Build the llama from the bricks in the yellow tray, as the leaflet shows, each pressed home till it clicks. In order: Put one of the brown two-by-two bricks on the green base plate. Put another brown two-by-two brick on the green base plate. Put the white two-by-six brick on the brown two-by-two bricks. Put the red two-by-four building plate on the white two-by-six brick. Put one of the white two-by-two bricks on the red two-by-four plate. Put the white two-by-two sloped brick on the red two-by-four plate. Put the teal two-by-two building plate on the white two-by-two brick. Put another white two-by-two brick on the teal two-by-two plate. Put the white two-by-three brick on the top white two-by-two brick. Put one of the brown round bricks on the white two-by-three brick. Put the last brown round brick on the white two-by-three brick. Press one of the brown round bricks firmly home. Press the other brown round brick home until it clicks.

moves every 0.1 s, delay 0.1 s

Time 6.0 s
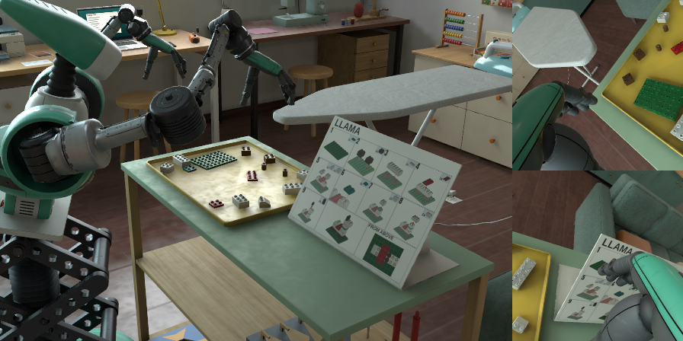C523 R509609644500600500598500517096t515488623i521606624m504606625r487607622l472604602e463594563 L430621752500600499401500483096t515512623i521394624m504394625r487393622l472396602e346630741

hold
B501498505
B503494517
B507489534
B511483549
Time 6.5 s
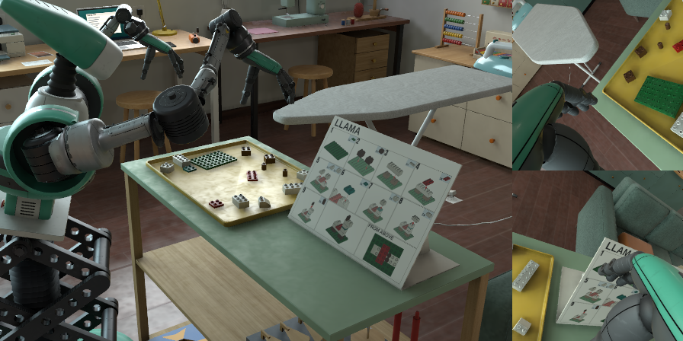C523 R509609647500600499598500520096t515488623i521606624m504606625r487607622l472604602e465594564 L427621753500600499402500480096t515512623i521394624m504394625r487393622l472396602e345630740

R501500499 B514479561
B515477570
L500499499 B516476573
B516476571
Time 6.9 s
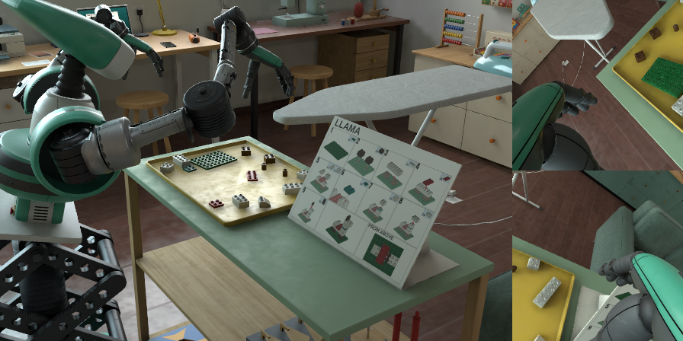C523 R509609665500600500593500537096t515488623i521606624m504606625r487607622l472604602e478594575 L409621754500600499407500463096t515512623i521394624m504394625r487393622l472396602e331630728

B514478565
B512482554
B508487539
B505493521
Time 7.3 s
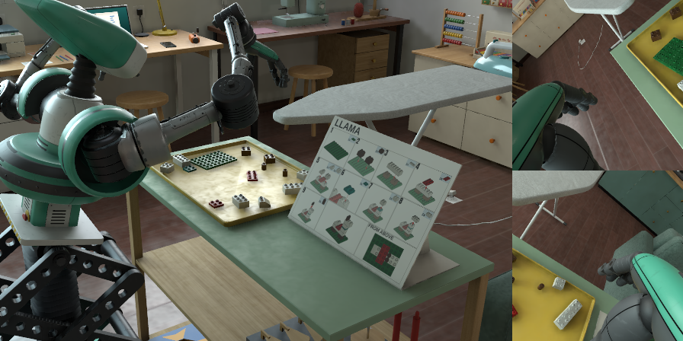C523 R506609682500600500585500553096t515488623i521606624m504606625r487607622l472604602e492594589 L392621753500600499415500448096t515512623i521394624m504394625r487393622l472396602e319630713

hold
hold
hold
hold
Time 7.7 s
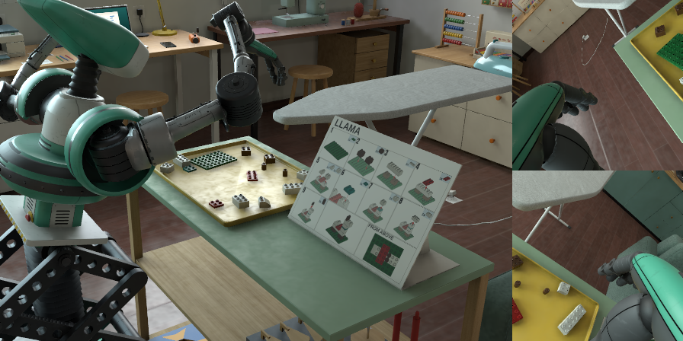C523 R505609685500600500584500555096t515488623i521606624m504606625r487607622l472604602e494594592 L389621753500600499416500446096t515512623i521394624m504394625r487393622l472396602e317630710

hold
L501500500
L502503500
L506509500
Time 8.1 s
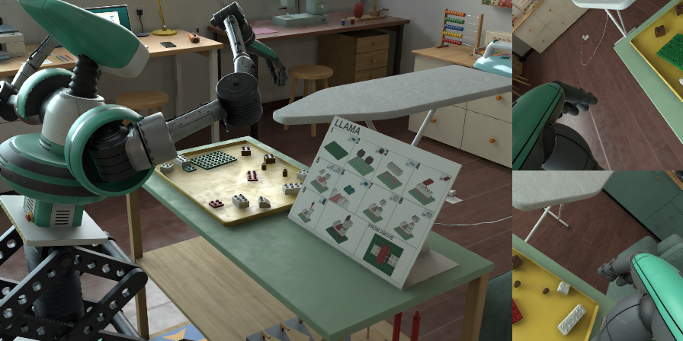C523 R505609684500600500584500555096t515488623i521606624m504606625r487607622l472604602e494594592 L390621753500600499416500446096t515512623i521394624m504394625r487393622l472396602e317630710

L511515499499501501500e504507502
L516520498499502502500e506509504
L520524497500503502500e507511504
L524529495500503501500e506512502
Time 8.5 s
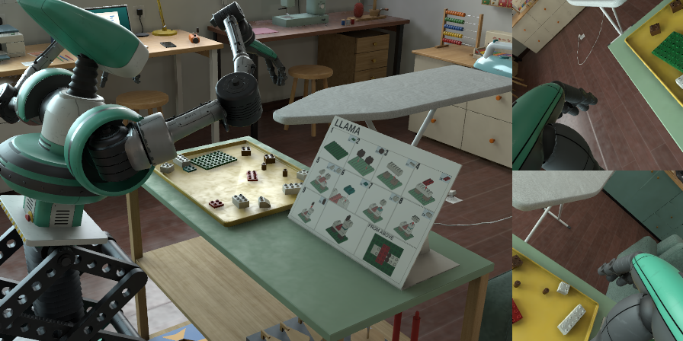C523 R505609684500600500584500554096t515488623i521606624m504606625r487607622l472604602e494594592 L395628752498600498415498447096t515512623i521394624m504394625r487393622l472396602e318632711

L528531492499504501500e509513504
L531534488499505501500e510514504
L533535484500507501500e511515504
L535534480501508500500e510515503
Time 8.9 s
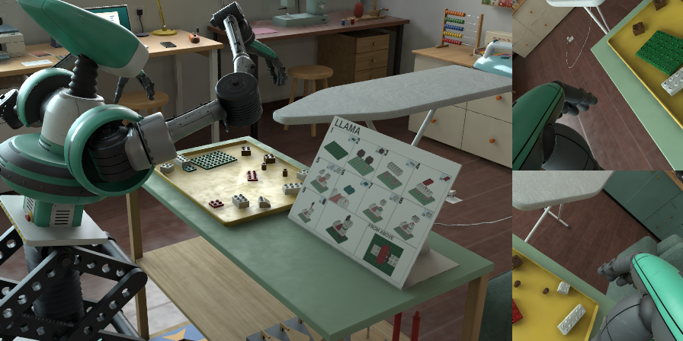C523 R505609684500600500584500554096t515488623i521606624m504606625r487607622l472604602e494594592 L405640749496600497412496452096t515512623i521394624m504394625r487393622l472396602e322637712

L536532476501508499500e512515504
L535529473500509499500e514514505
L532525472500509499500e513513504
L529521472501509498500e511511503
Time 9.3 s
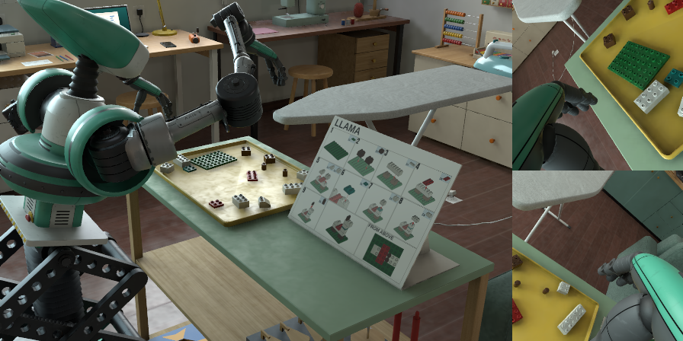C523 R505609684500600500584500554096t515488623i521606624m504606625r487607622l472604602e494594592 L421654738496600498407495465096t515512623i521394624m504394625r487393622l472396602e327642714

L525518473501508498500e510511502
L521515476500507498500e509510502
L516510480500506498500e507507501
L510508485500504498500e504506500
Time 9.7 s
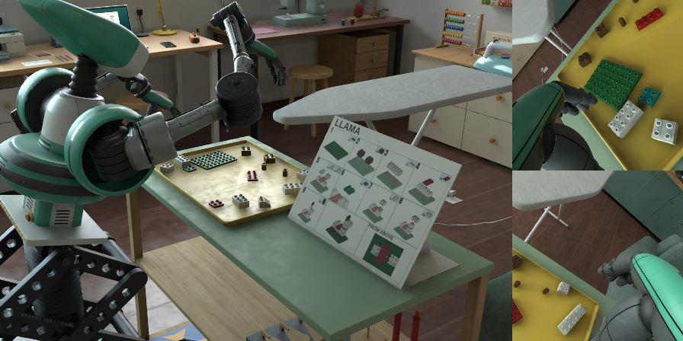C523 R505609684500600500584500554096t515488623i521606624m504606625r487607622l472604602e494594592 L431662728498600500403498475096t515512623i521394624m504394625r487393622l472396602e331646716

L506503491500502499500e502503500
hold
hold
hold
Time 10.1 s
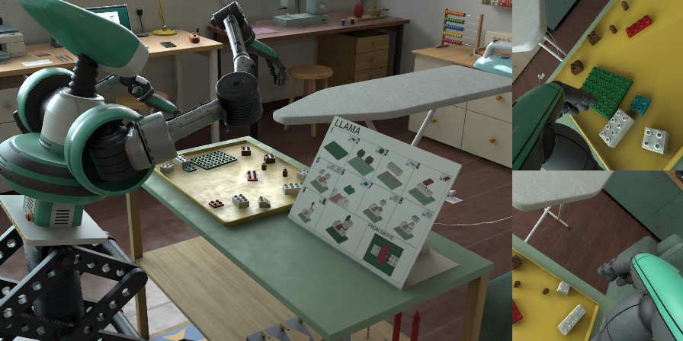C523 R505609684500600500584500555096t515488623i521606624m504606625r487607622l472604602e494594592 L433663724499600500403499478096t515512623i521394624m504394625r487393622l472396602e333647716

hold
L500500500
hold
Lm500502500
Li498500500m500519499r500511501l500502501
Li496500500m500544485r500542494l502524507
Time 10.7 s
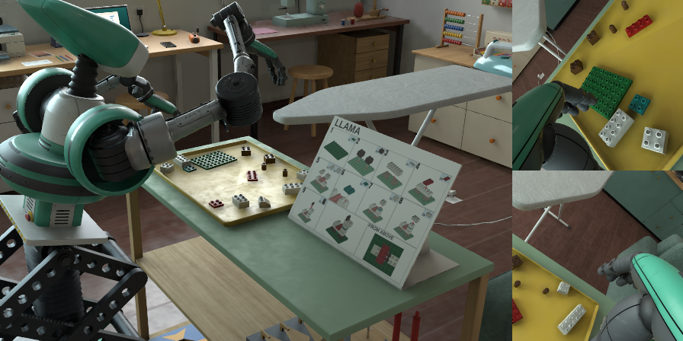C523 R505609684500600500584500554096t515488623i521606624m504606625r487607622l472604602e494594592 L433663724499600500403499478096t515512623i521394624m504396625r487394622l472396602e333647716

Li495500500m502554462r502563467l506554496
Lm502539457r503549448l507560468
Li498500500m502516471r502521458l505536455
Ll501510466
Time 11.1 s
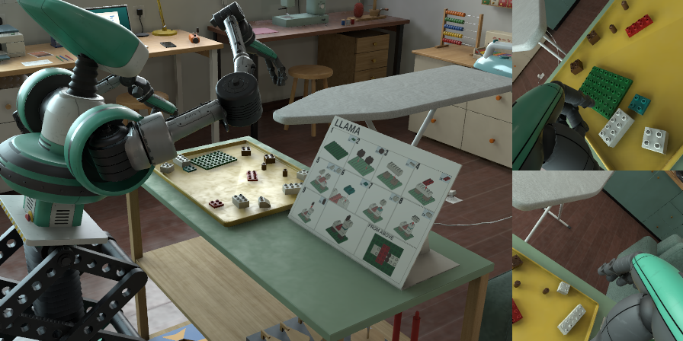C523 R505609684500600500584500554096t515488623i521606624m504606625r487607622l472604602e494594592 L433663724499600500403499478072t515512623i516396624m506455584r490460579l478460585e333647716

Lm500501494
Li500501500m500500495r500499495l500499495
R500492500 L506500501t500494502i500506502r500499496l501499497
R500479500500501500500 L516500502t500489501i500511501
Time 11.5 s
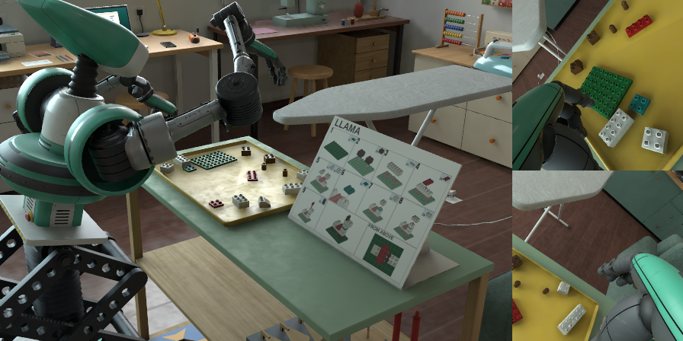C523 R505609684500600500584500554096t515488623i521606624m504606625r487607622l472604602e494594592 L433663724499600500403499478072t515512623i515395624m506457576r490460569l478462562e333647716

R502468496 L525501503500501500500t500489501i500515498
R506462490500502500500 L529501504t500490499i500511495e516470521
R512460483500502500500 L531501507500499499500t500491495i500510488e525491516
R517459476500502500500 L536501508t500489489i501511485e539520510
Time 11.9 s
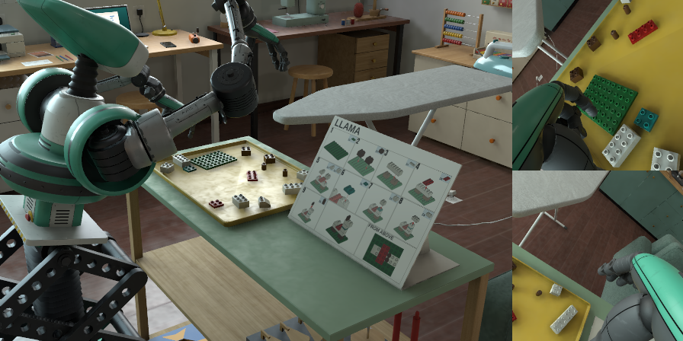C523 R507596682500600499585500553096t515488623i521606624m504606625r487607622l472604602e491589593 L443664726498600500402498479048t515498624i515413621m506456574r490460566l479461560e337637723

R521459470500503500500 L542502506t500489484i501511489e550533506
R523459467500503500500 L546502505t501490487i501510495
R523460466500503501500 L547502506t501489493i501509499
R523461466 L546502506t501490497
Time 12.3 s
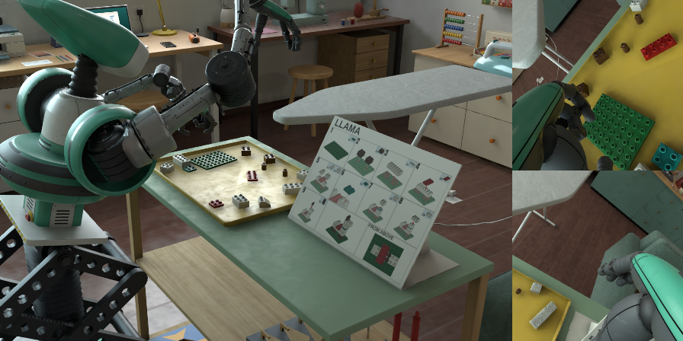C523 R515579670500600500587500550096t515488623i521606624m504606625r487607622l472604602e490582589 L460665728498600500402498478026t516483608i517428608m506456574r490460566l479461560e356646726

R522463468500502500500 L545502506t500496499
R518469473500502499500 L545501506
R513476481500502499500 L546502506t500501500i500501500
R507487490 L546502507t501497500
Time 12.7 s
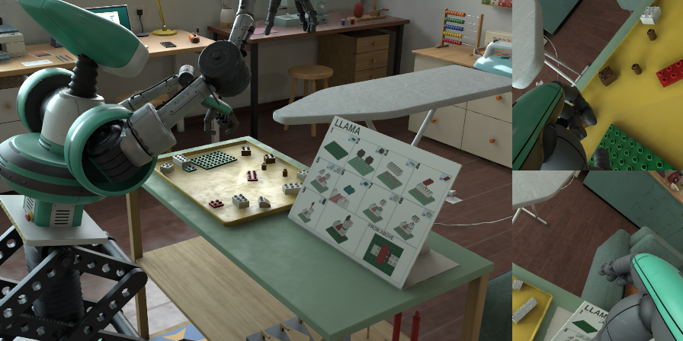C523 R523565658499600500588501547096t515488623i521606624m504606625r487607622l472604602e487576586 L479666730498600500402498478018t517477606i517432608m506456574r490460566l479461560e376650725

R503495496 L545503507
L545503507t500499500i500503499
R500500500 L545504506500500498500t500496498i501506497m500500497r500500497l500500498
L543507506t500499500i500499500m500500501r500500499l500500499
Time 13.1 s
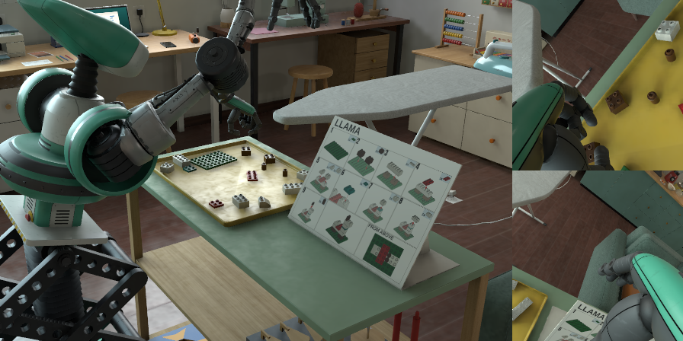C523 R524563656500600500589500546096t515488623i521606624m504606625r487607622l472604602e485574586 L497667733498600500402498478014t517474606i517434608m506456574r490460566l479461560e394648721

L539512505m500500501r500500501l500500501
L533518504i499497501l500500501
L526523503
L515525503
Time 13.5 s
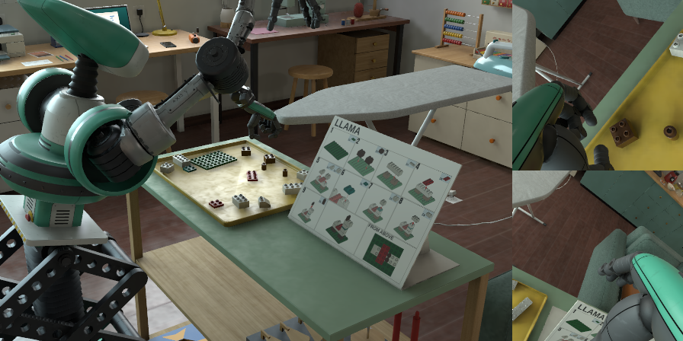C523 R524563656500600500589500546096t515488623i521606624m504606625r487607622l472604602e485574586 L512673735498600500402499479014t517473606i517433608m506457574r490460566l479461560e408645715

L505524501
L500515500
L499506500
hold
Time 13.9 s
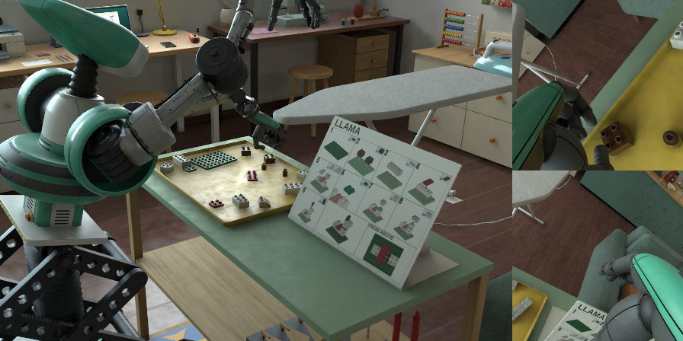C523 R524563656500600500589500546096t515488623i521606624m504606625r487607622l472604602e485574586 L515680735499600500402499478014t517473606i517433608m506457574r490460566l479461560e411646712

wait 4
R499499500 L499499500
hold
hold
L500501500
L501505498500501501500
L503510495
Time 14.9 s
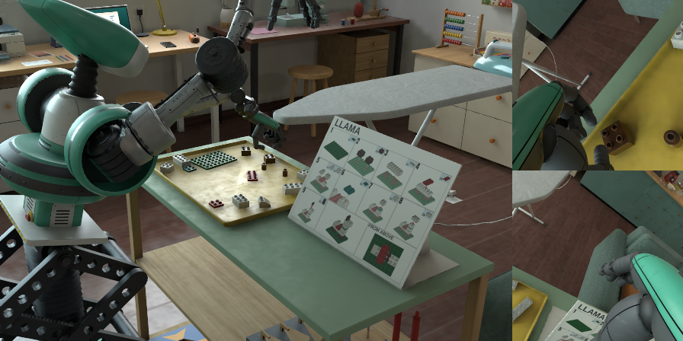C523 R524563656500600500589500546096t515488623i521606624m504606625r487607622l472604602e485574586 L515680735499600500402500478014t517473606i517433608m506457574r490460566l479461560e410647712

L503512495
L501512498
L500508500
L499504500
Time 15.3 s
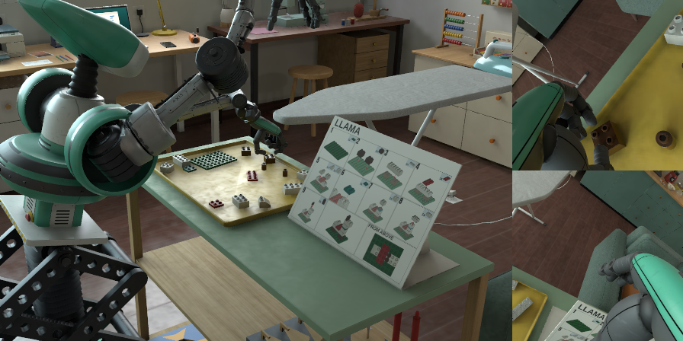C523 R524563656500600500589500546096t515488623i521606624m504606625r487607622l472604602e485574586 L515685734498600500402499479014t517473606i517433608m506457574r490460566l479461560e411648711

hold
hold
hold
Lt500495500i500505500
hold
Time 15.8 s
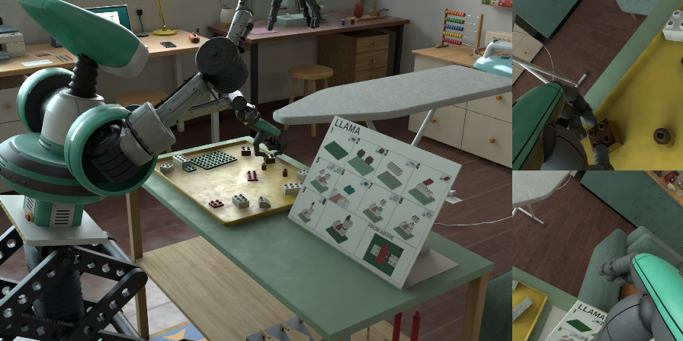C523 R524563656500600500589500546096t515488623i521606624m504606625r487607622l472604602e485574586 L515686734499600500402499479014t517473606i517433608m506457574r490460566l479461560e411648711

Li500505500
Lt500499499i500502499r500500499
Lt500496497i501505497m500500498r500500497l500500498
Lt501493496i502507496m500500497l501500497
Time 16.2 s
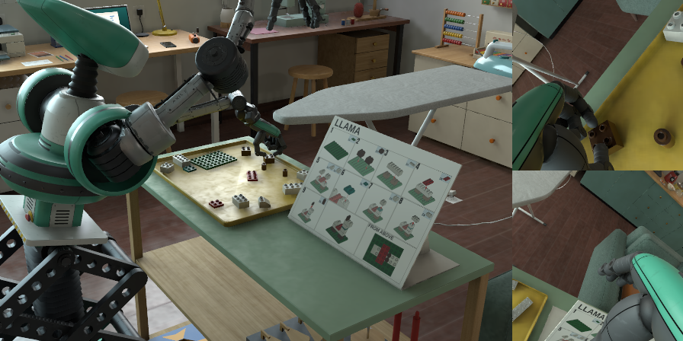C523 R524563656500600500589500546096t515488623i521606624m504606625r487607622l472604602e485574586 L515686734499600500402499479011t517472607i517435608m506457574r490460566l479461560e411648711

L500499500t501492497i501508497m500500497r500500497
L500497500m500500497r500500497l501499497
L498491500500499500500m500500497r500500497
L494482500500498500500t500492497i501507497m500500497r500500497l500500498
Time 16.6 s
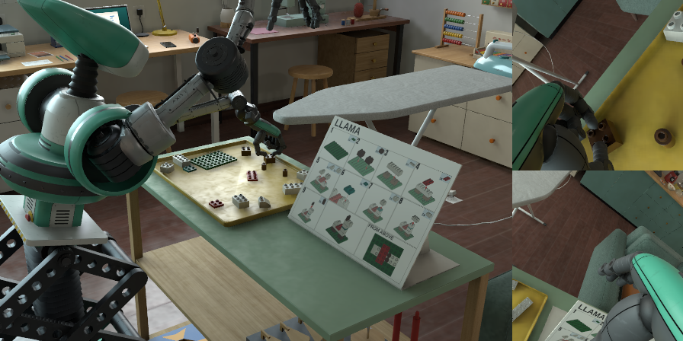C523 R524563656500600500589500546096t515488623i521606624m504606625r487607622l472604602e485574586 L515685734498600500402499479007t518469606i518438607m506457570r490460562l479460556e411648711

L480480503501493500500i501508497m500500497r500500497l500500498
L461485507501486500500
L446493509500481500500m500500497r500499498l500499498e451515520
L441497510500479500500e447512518
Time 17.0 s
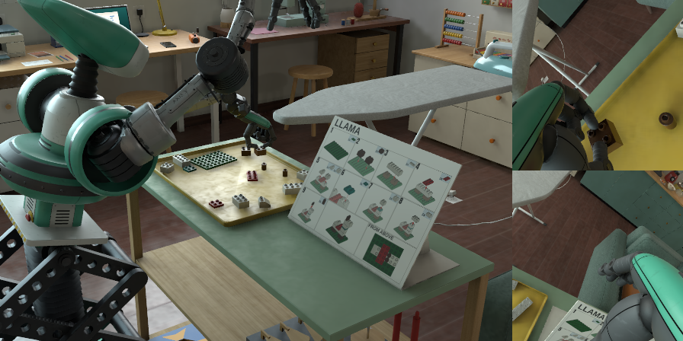C523 R524563656500600500589500546096t515488623i521606624m504606625r487607622l472604602e485574586 L505679736499600501406499466007t517469607i518438608m506457566r490460559l479460553e403650715

L442500509500479500500
L444501508500480500500t501491496m500499498r500499498l500499499
L452503507500483501500
L465506506499487501500
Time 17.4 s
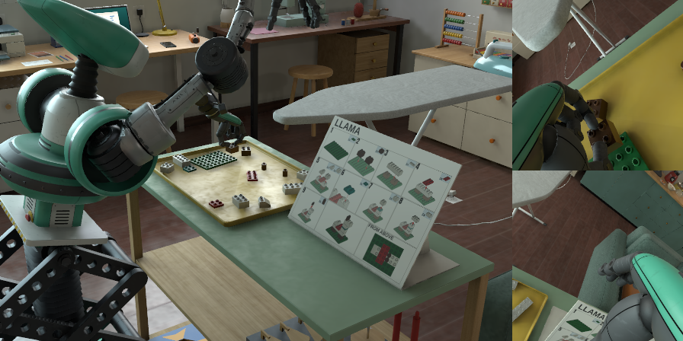C523 R524563656500600500589500546096t515488623i521606624m504606625r487607622l472604602e485574586 L482679740500600501419501441007t517469607i518438608m506456564r490459557l478459552e382654721

L480506504499492501500t501492496i502509496m500499499r499498499
L491504502
hold
hold
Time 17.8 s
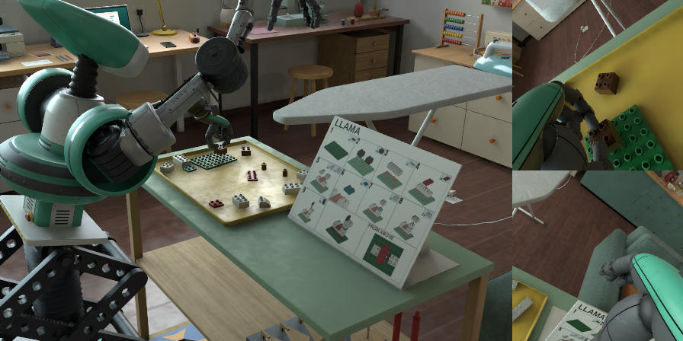C523 R524563656500600500589500546096t515488623i521606624m504606625r487607622l472604602e485574586 L475681741499600500425500434008t518469607i518438608m506455562r490457556l478458551e374655722

Lt500493497i501507496
L500502499t500496498i501504498
L500504497500502500500m500501501r500500501
L500506497m500501502l501500501
L500504498r500501502
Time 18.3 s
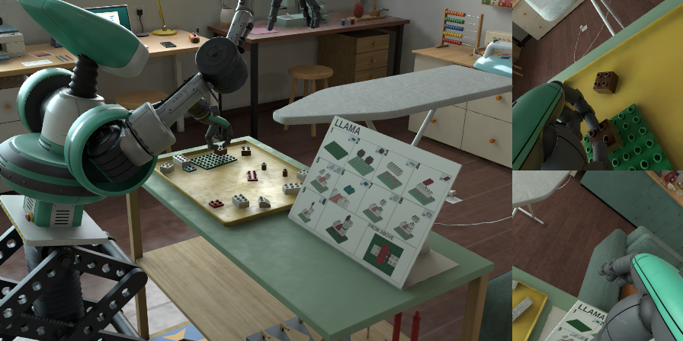C523 R524563656500600500589500546096t515488623i521606624m504606625r487607622l472604602e485574586 L475681741499600500425499434008t518469607i518438608m506455563r490457556l478458551e374655722

L500503500
L500502500
L499502500
L500503500
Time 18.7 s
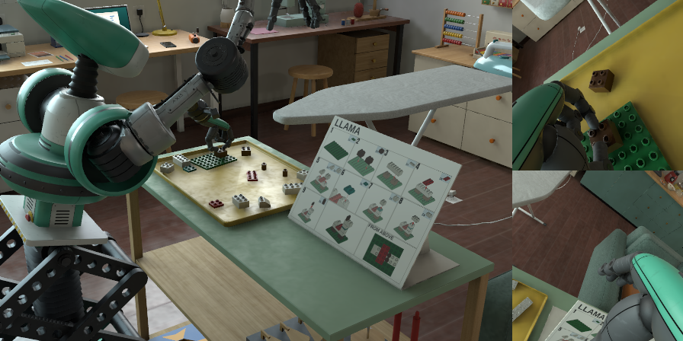C523 R524563656500600500589500546096t515488623i521606624m504606625r487607622l472604602e485574586 L475683740499600500424499435008t518469607i519438608m506456564r490458558l478458552e374656722

L500505500
L500507500i500505497m500500501l500501500
L499509500t500495498i500506497r500500499
L499511500t500494498m500500499r500499499l500500499
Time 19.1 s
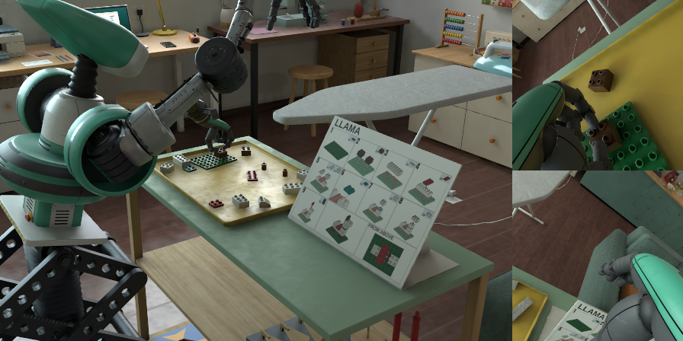C523 R524563656500600500589500546096t515488623i521606624m504606625r487607622l472604602e485574586 L475684740499600501424500435008t518469606i518437608m506456564r490458558l478459552e373656721

L499511500i501507498
Lt501493497i501508497m500499498r500499499
L499507500t501492497i502509497
L499503500
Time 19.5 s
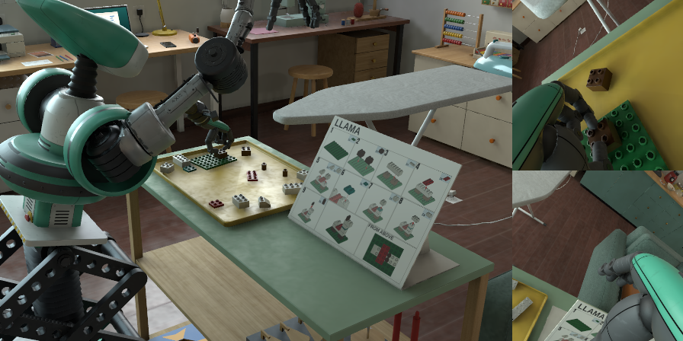C523 R524563656500600500589500546096t515488623i521606624m504606625r487607622l472604602e485574586 L475685740500600501424500435008t517469606i518437607m506455563r490457557l478459552e373656721

L499500500r500500499
L500498500
L500497500
Lt500493497i500507497
